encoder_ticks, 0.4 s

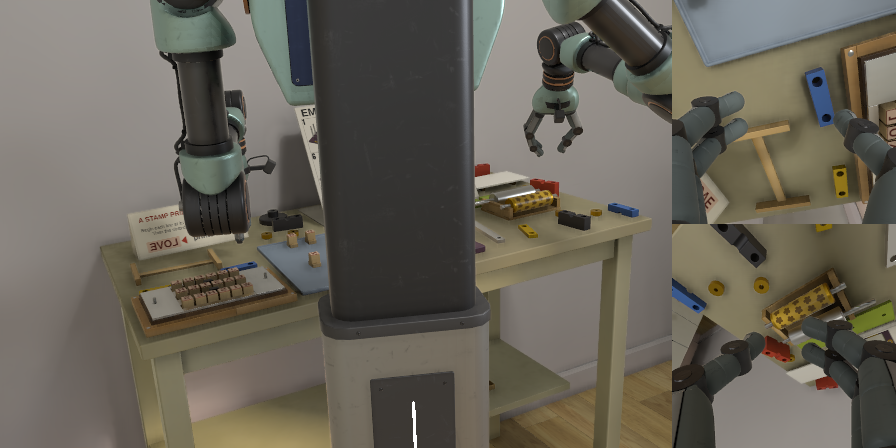R joints 0 49 113 41 -85 -61, 489 -424 172, 37 -7 -93, 20 98 1, 29, tips 0 -24 146, 12 22 147, -12 22 147. L joints -1 1 115 1 -113 1, 400 238 83, 2 -1 -100, -100 -1 -2, 70, tips 0 49 146, 12 -39 147, -12 -37 146. Torso joints 837. Base. Camera -900 119 479, 95 -5 -30, -8 -99 -7
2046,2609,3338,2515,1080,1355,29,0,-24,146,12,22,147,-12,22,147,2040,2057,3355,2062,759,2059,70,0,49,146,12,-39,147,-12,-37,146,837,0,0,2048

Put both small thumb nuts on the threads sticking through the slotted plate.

2228,2523,2984,2495,988,1152,29,0,-24,146,12,22,147,-12,22,147,2215,2006,3141,2007,791,1932,43,0,33,146,12,-24,147,-12,-25,146,837,0,0,2048
